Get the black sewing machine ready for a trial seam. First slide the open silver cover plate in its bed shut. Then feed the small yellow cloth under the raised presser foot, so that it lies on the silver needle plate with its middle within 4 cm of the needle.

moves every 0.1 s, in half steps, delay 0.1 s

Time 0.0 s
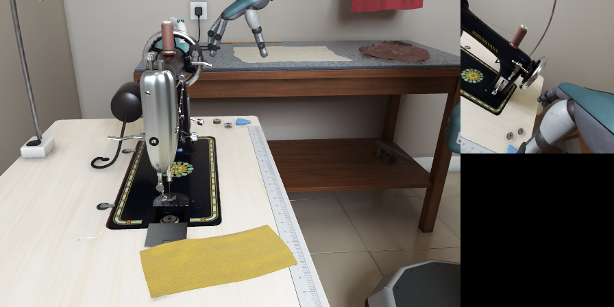C524 R505542485500600500401500512096t515488623i521606624m504606625e619466476

hold
R506502492500498500500
R517506478500496500500
R527510459500492500500
R538516439500490500500
R542522423499486498500
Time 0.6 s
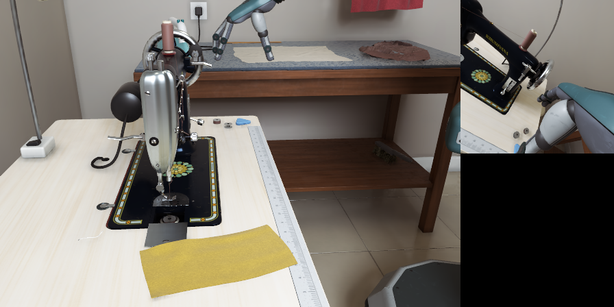C524 R510544477500600500400500507096t515488623i521606624m504606625e623464474

R541528413499484498500
R529534406499482498500
R518538403498482499500
R509542402498482499500
R504542399498482499500
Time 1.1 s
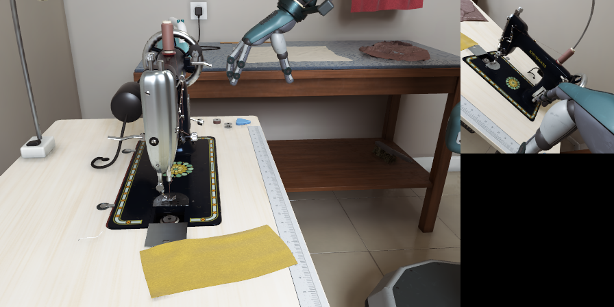C524 R517553454501600500400501491096t515488623i521606624m504606625e625463468

R502542399498484499500
R500544400498484499500
R498544401498484501500
R498542401498484501500
R492540400499484498500
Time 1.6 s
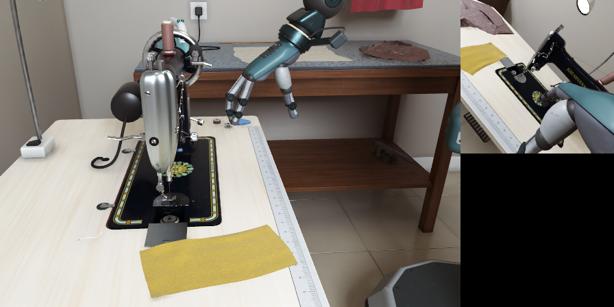C524 R517565428502600499403502476096t515488623i521606624m504606625e617468459

R483538401499486498500
R474536403498488501500
R464532406498490501500
R457528409498490501500
R453526410498492501500
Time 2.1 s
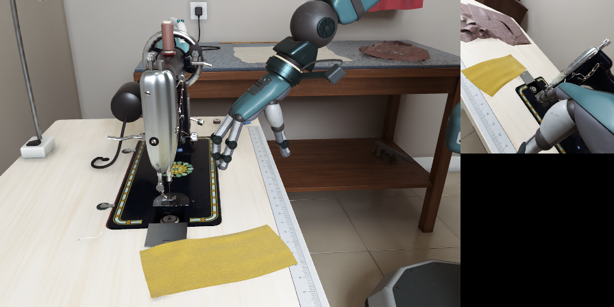C524 R509574403504600499406503465096t515488623i521606624m504606625e605480448

R452524414498492501500
R454524422498494501500
R461526437498496501500
R469528453
R481528472498498501500
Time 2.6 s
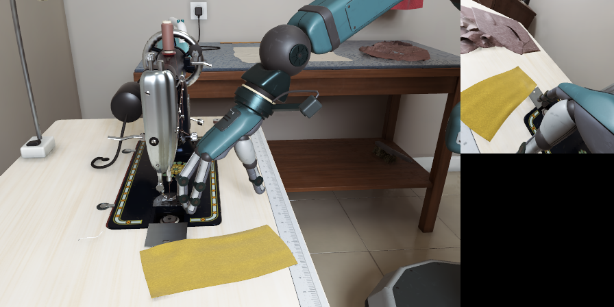C524 R497581384505600498408503460096t515488623i521606624m504606625e594498438

R490528488
R497524497
R500520500
R500514500
R500510500500500500500
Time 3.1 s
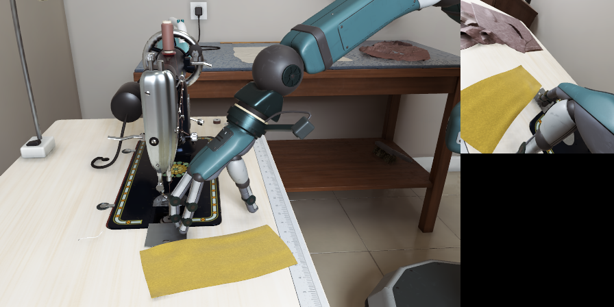C524 R496586383503600497409502460096t515488623i521606624m504606625e593502437

hold
hold
R501508512501502498500
R502508527501504496500m500502501
R502508535501506496500
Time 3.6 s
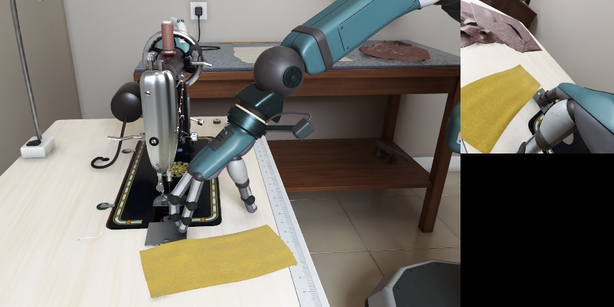C524 R496586385503600497408501461096t515488623i521606624m505606625e593501438

R500508535
R500508535501506498500m499501500
R500508535501506496500m498501500
R500508535501506496500
R499508532
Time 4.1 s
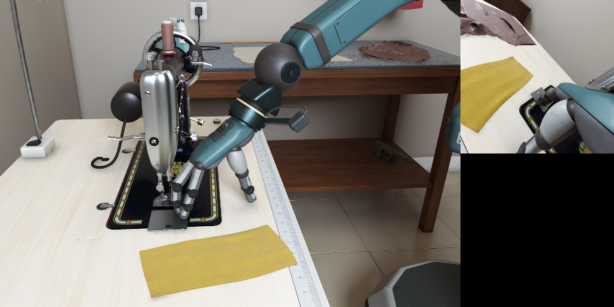C524 R496586394502600496406501465096t515488623i521606624m504608625e593497442

R500508521
R500508508501502496500m499498501
hold
Rm499496501
R501506504t500505501i500495501m499491501
R501494504t500511501i500488501m499485500
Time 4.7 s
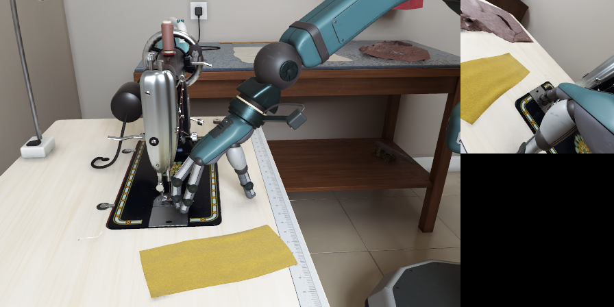C524 R495586396502600497406501466096t515489623i521604625m504608625e593496443

R504482501t500515501i500486501m500486501
R509474489502496499500t500513500i500489500m500487500
R518476476504490501500t500512500i500489500m500488500
R525486464505486503500t500512500i500489500m500488500
R527492459505484503500t500513500i500489500m500488500
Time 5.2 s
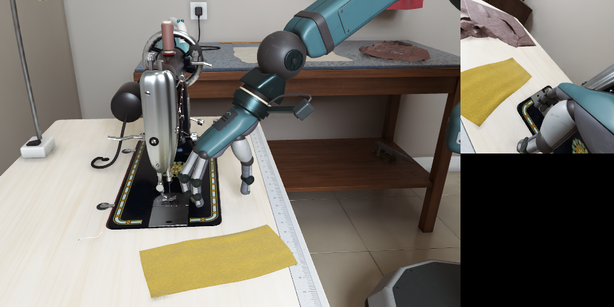C524 R499582392502600499408502460060t515510624i521584626m504586625e596493441

R529496456506482505500t500511500i500488500m500488500
R531498456506482505500t500510500i500488500m500488500
R531496456504484505500t500508500i500494500m500490500
R529496456504484505500t500503500i500495500m500495500
R528500461503484503500t500503500m500497500
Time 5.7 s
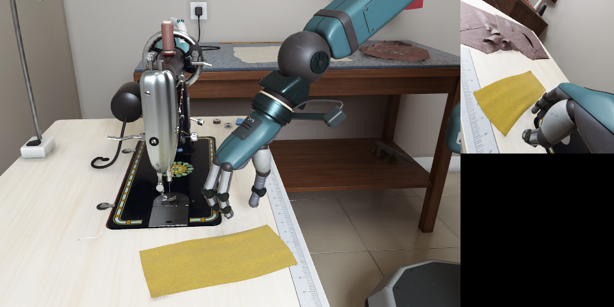C524 R506581381498600503416500446031t515524625i521570626m504569625e600492437

R523506466503488503500t500503499i500495499
R515510479502492501500t500502500i500499500
R507514490
R501510498
R500504500i500501500
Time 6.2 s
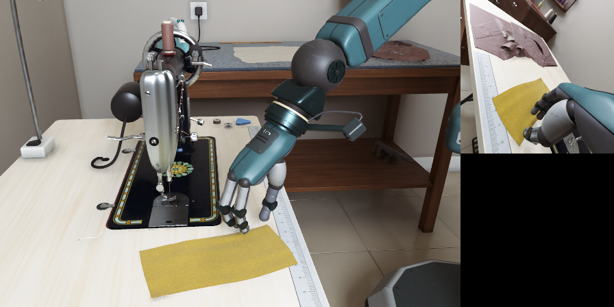C524 R509583376496600505419500441027t515526624i521567626m504568625e600492435

hold
hold
R500510500
R502518501
R502522501
R500518500
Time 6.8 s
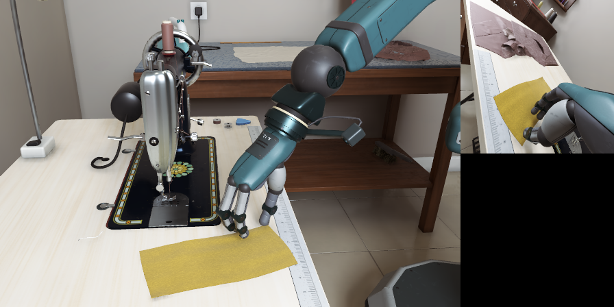C524 R509586376496600505419500441028t515526625i521568626m504568625e600493434

R500510500
hold
hold
Rt500506500i500495500m500495500
hold
Rt500506500i500494500m500495500
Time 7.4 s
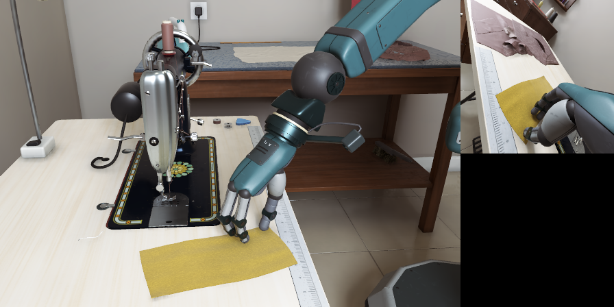C524 R509587376496600505419500441021t515529625i521566626m504565625e600494434

Rt500505500i500493500m500495500
Rt500505500i500493500m500495500
Rt500505500i500492499m500495500
Rt500502499i500495498m500499499
Rt501506498i500493498m500498499
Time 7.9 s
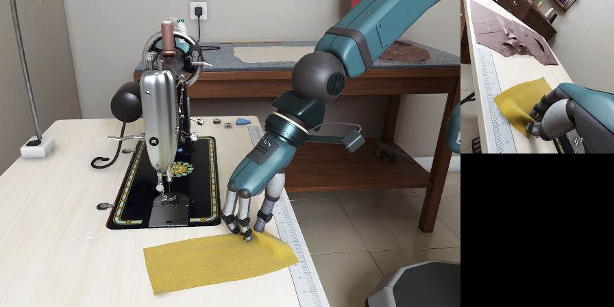C524 R509587376496600505419499441007t515536624i521557625m504558625e600494434

Rt501510497i500492498m500497499
Rt501510497m500496499
R499498502
R498488507
R492478515500502500500
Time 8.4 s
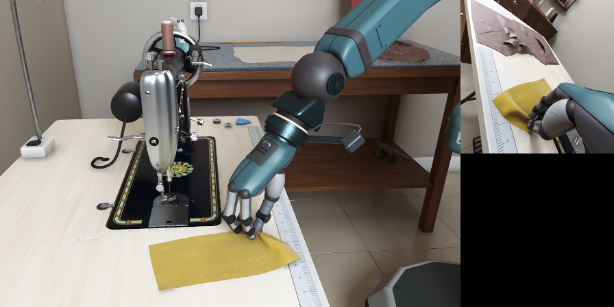C524 R509586376496600505419500441000t516540623i521554625m504555624e600494434

R488476524500504500500t500506498
R488484524500504500500t500505499
R493492512
Rm500499500
Rt500504499i499497499
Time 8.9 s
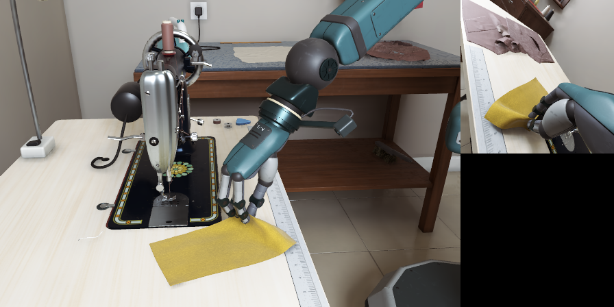C524 R507583380496600505418500443000t516540624i521554625m504556625e600492436

Rt500503499
R497500503t500502499
R484500509499500504500t500501500i500498499
R468500520500500508500t500500501m500500501
R458500533503498510500i500499500
R459504543505498511500
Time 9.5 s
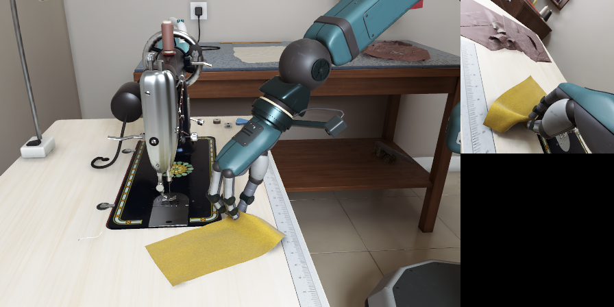C524 R501583384491599506418497443000t515539624i521554625m504555625e598493438

R468506553505498511500t500501499i500499500m500499499
R477508557505498511500i500498500
R485508556505500509500m500499500
R490510553504500507500t500501500
R493510546504500505500
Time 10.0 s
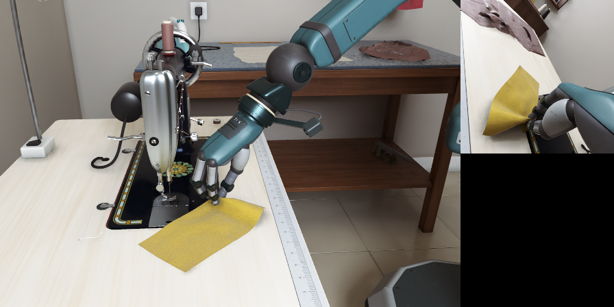C524 R495585398483598510419492441000t515539624i521553625m504555625e596492443

R496508535503500503500
R497504520
Rt500501500
Ri500499500
hold
Rt500499500i500501500m500501500
R500498500t500486502i501514503m500514503
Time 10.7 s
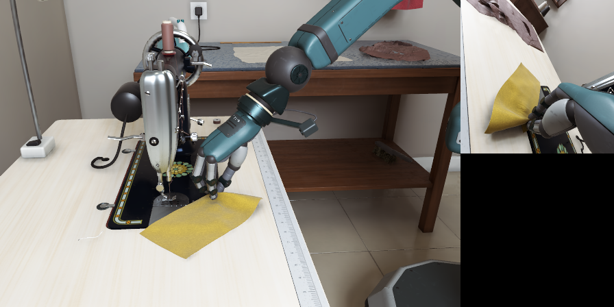C524 R494586403481598512419492442000t515539625i521553626m504555625e596492445

R500494500t500464502i501534503m500531504
R500486500t501456499i502546499m500542501
R505480496499502498500t501464496i499535496
R520480484495506491500t500479496i499521495m500518497
R537486470491510484500m500511497
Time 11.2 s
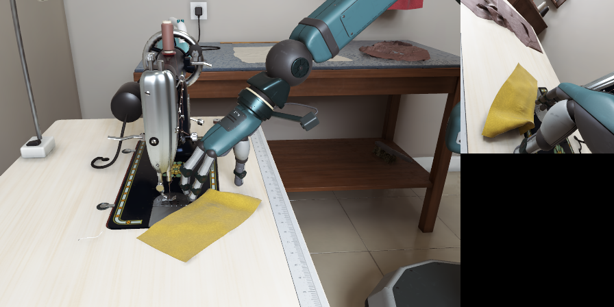C524 R496583401484598511418493443094t515491624i521602625m504599627e597490445

R549492461489514478500
R552500458489514478500
R540512467493512483500
R525520480497508488500
R512522490498504494500
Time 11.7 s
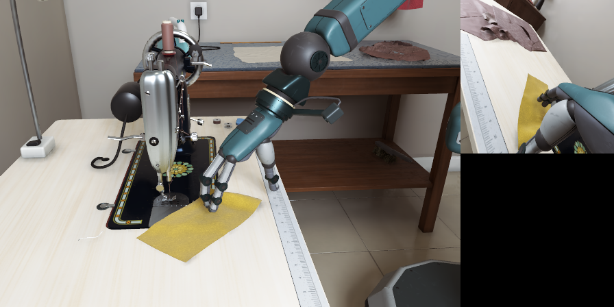C524 R507584393501600504412503452096t515488623i521606624m504606625e600488442

R505520496
hold
hold
hold
R489504505499502498500m501500500
R476504511499504498500
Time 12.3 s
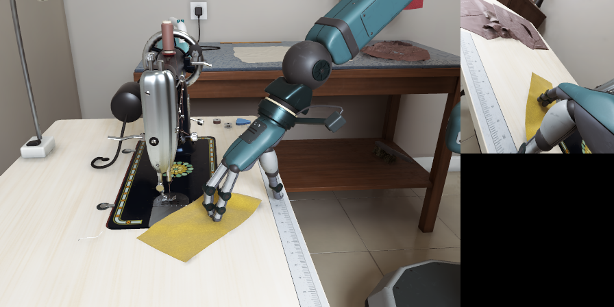C524 R508586392501600503412503453096t515488623i521606624m504606625e599489441

R468504513
R467502516502504499500m500500501
R468502518
R467502516499504498500
R471504515499506498500m499499501
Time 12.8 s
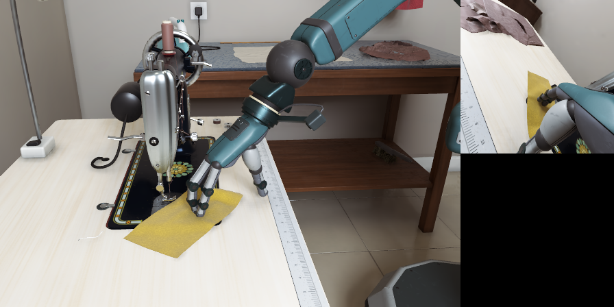C524 R500586396501600504410503456096t515488623i521606624m505607625e595494442

R475504514
R482504511
Rm499502500
hold
hold
